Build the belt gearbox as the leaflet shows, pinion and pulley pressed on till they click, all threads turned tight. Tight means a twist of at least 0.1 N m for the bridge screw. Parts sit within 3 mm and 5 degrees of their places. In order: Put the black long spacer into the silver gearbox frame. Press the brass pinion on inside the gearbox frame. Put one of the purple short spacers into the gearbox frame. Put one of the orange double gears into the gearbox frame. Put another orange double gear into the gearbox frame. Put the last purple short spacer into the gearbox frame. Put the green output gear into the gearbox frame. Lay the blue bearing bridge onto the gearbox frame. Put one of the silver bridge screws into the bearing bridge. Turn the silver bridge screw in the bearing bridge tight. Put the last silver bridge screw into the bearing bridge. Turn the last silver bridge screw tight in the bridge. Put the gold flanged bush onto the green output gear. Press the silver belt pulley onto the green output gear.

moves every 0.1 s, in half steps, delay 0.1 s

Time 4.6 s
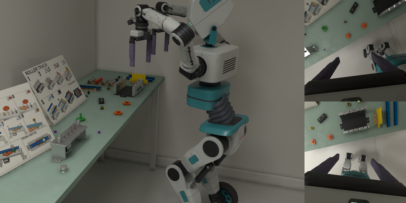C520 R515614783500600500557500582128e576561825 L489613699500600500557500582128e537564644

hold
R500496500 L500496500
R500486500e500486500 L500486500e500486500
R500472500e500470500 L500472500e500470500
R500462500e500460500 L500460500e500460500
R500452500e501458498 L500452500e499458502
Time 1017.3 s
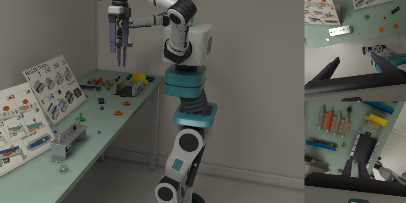C520 R455642802500600500600500494020e528568822 L469579618500600500527500596128e529533578

hold
hold
hold
hold
Le505494504
Le516480515
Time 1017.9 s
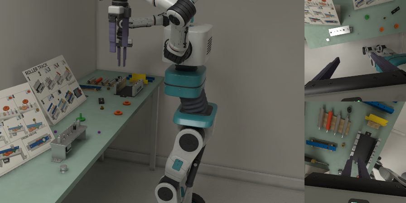C520 R455642802500600500600500494020e528568822 L469579618500600500527500596128e528534578

Le525470525
hold
Le510492508
hold
hold
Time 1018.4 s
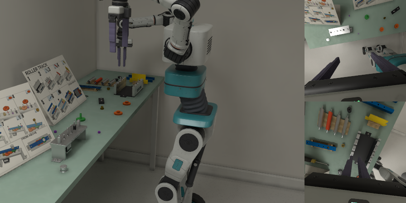C520 R455643802500600500600500494020e528568822 L469579618500600500527500596128e532529581

hold
hold
Le494506493
hold
hold
hold
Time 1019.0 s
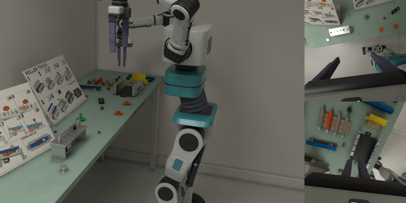C520 R455642802500600500600500494020e527568822 L468579617500600500527500596128e531530581

hold
Le494508493
hold
hold
Le495504496
hold
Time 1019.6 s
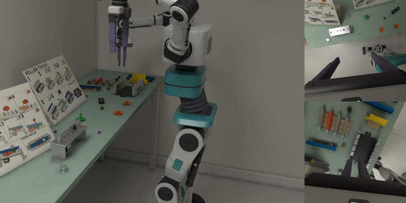C520 R455642802500600500600500494020e527568822 L469579618500600500527500596128e531531580

hold
hold
hold
Le494508493
hold
hold
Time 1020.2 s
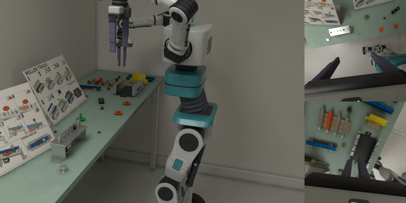C520 R455642802500600500600500494020e527568822 L469578618500600500527500596128e529532579

hold
hold
hold
Le495506496
hold
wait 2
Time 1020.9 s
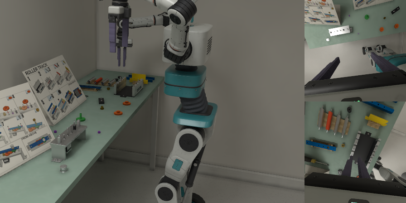C520 R455642802500600500600500494020e528568822 L469579617500600500527500596128e529533578

hold
Le493506495
hold
hold
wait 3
Le516482515
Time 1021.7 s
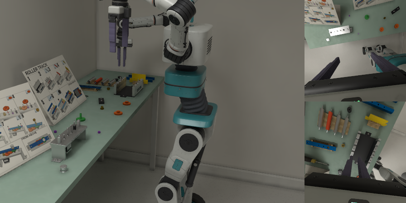C520 R455642802500600500600500494020e528568822 L469579618500600500527500596128e528534577

Le527468525
Le522474521
hold
hold
hold
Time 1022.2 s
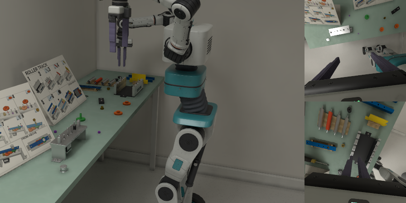C520 R455642802500600500600500494020e527568822 L469578618500600500527500596128e532529581

hold
hold
Le494508493
hold
hold
hold
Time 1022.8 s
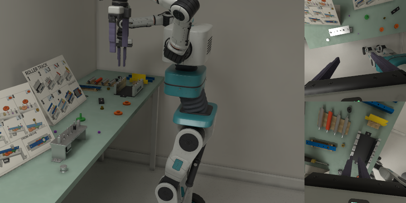C520 R455642802500600500600500494020e527568822 L468579618500600500527500596128e531530580

hold
Le495504496
hold
Le494508493
hold
hold
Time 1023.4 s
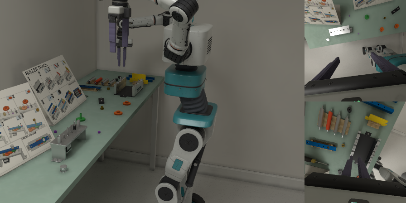C520 R455642802500600500600500494020e527568822 L469579618500600500527500596128e530531579

hold
hold
hold
Le493506495
hold
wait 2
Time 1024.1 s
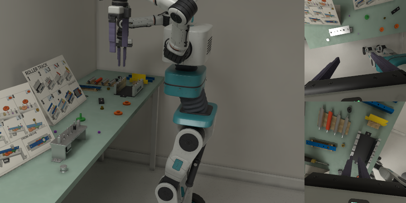C520 R455642802500600500600500494020e528568822 L468579618500600500527500596128e529532579

hold
hold
Le494508493
hold
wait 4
Le495506496
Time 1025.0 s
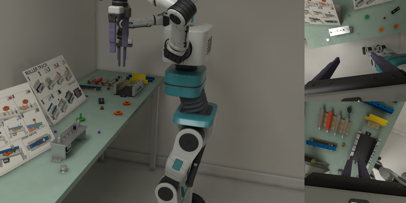C520 R455642802500600500600500494020e527568822 L469579618500600500527500596128e528533578

hold
hold
hold
hold
Le508490507
Le520476521
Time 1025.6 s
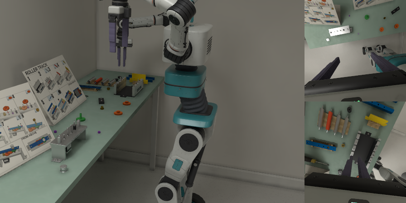C520 R455642802500600500600500494020e528568822 L468579618500600500527500596128e528534577

Le525472525
hold
hold
hold
hold
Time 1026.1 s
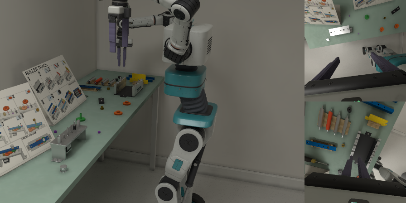C520 R455642802500600500600500494020e528568822 L468579617500600500527500596128e532530581

hold
hold
Le496506494
hold
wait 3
Le494506493
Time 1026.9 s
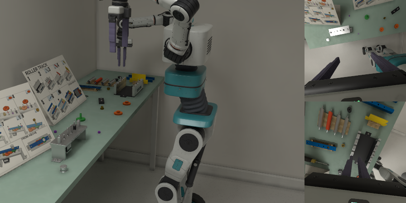C520 R455642802500600500600500494020e527568822 L469579618500600500527500596128e531531580

hold
hold
hold
hold
Le495506496
hold
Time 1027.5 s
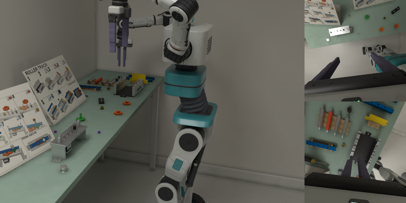C520 R455642802500600500600500494020e527568822 L469579618500600500527500596128e530531580

hold
hold
Le495506496
hold
Le494506493
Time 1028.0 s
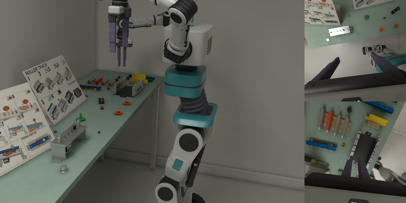C520 R455643802500600500600500494020e528568822 L469579618500600500527500596128e529533579

hold
hold
hold
hold
Le495506496
hold
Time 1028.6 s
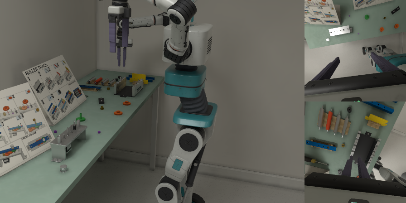C520 R455642802500600500600500494020e527568822 L469579618500600500527500596128e528533578

hold
hold
hold
Le512484513
Le525470525
Le523474524
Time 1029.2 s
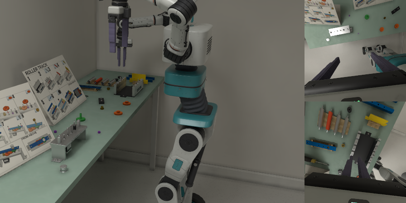C520 R455642802500600500600500494020e527568822 L468579617500600500527500596128e529533578

hold
hold
hold
hold
hold
hold
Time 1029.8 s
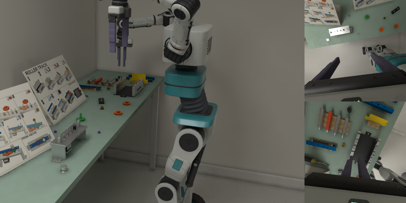C520 R455642802500600500600500494020e527568822 L468579618500600500527500596128e532529581

hold
Le494508493
hold
hold
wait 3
Le494506493
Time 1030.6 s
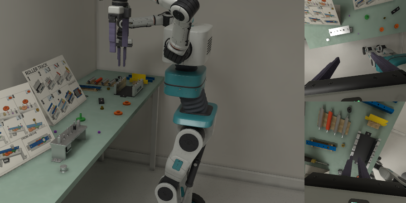C520 R455642802500600500600500494020e528568822 L468579618500600500527500596128e531530581

hold
hold
hold
hold
Le495506496
hold
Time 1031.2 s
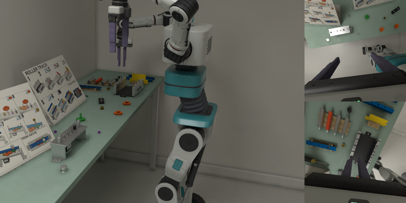C520 R455642802500600500600500494020e527568822 L469579618500600500527500596128e530531580

Le494506493
hold
hold
hold
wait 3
Le493508495
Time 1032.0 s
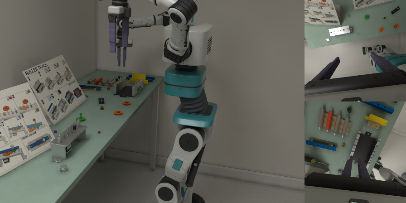C520 R455642802500600500600500494020e527568822 L468579618500600500527500596128e529533578

hold
hold
hold
hold
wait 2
Le493506495
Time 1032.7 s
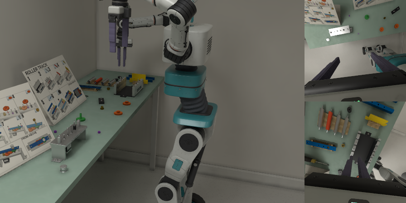C520 R455642802500600500600500494020e528568822 L469579618500600500527500596128e528534578

hold
hold
hold
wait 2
Le515484512
Le527470525
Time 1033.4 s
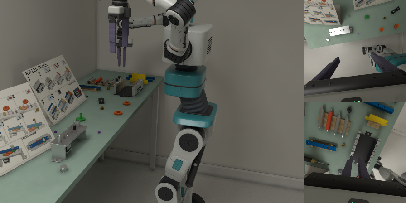C520 R455642802500600500600500494020e528568822 L468579618500600500527500596128e528534577

Le525472525
hold
hold
hold
hold
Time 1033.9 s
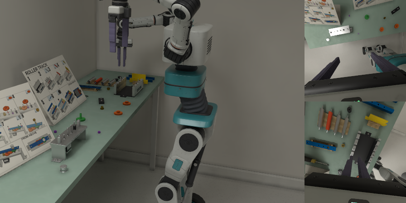C520 R455642802500600500600500494020e528568822 L468579618500600500527500596128e532529581

hold
hold
hold
Le492508493
hold
hold
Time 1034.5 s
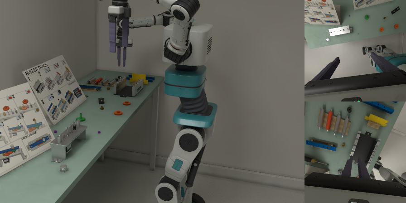C520 R455642802500600500600500494020e527568822 L468579618500600500527500596128e531530581

hold
hold
hold
Le494506493
hold
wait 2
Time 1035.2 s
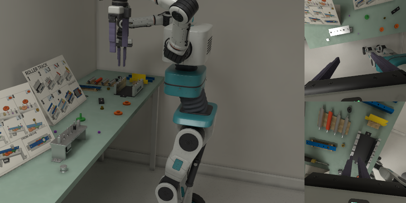C520 R455642802500600500600500494020e527568822 L469579617500600500527500596128e530531580

hold
Le495506496
hold
hold
Le495506496
hold
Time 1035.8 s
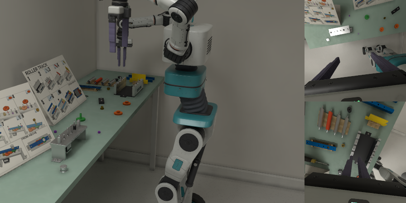C520 R455642802500600500600500494020e527568822 L468579617500600500527500596128e530532579

hold
hold
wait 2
Le493506495
hold
hold
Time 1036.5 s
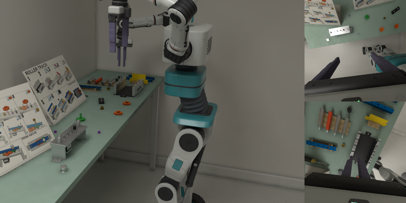C520 R455642802500600500600500494020e528568822 L469579618500600500527500596128e529533578

hold
hold
Le495506496
hold
hold
hold
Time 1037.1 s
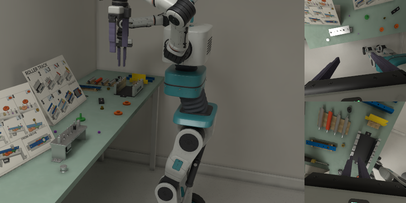C520 R455642802500600500600500494020e528568822 L468579618500600500527500596128e528534577

hold
Le507492505
Le517478517
Le525470525
Le520478521
hold
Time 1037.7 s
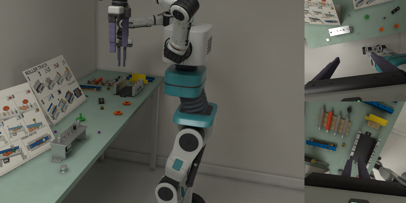C520 R455642802500600500600500494020e527568822 L468579618500600500527500596128e531530580

hold
hold
hold
Le496506494
hold
hold
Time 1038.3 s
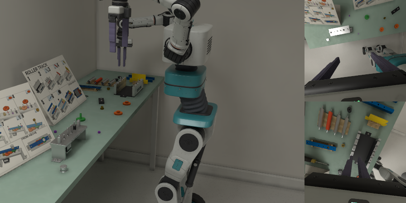C520 R455642802500600500600500494020e528568822 L469578618500600500527500596128e532530581

hold
hold
Le494506493
hold
Le494508493
hold
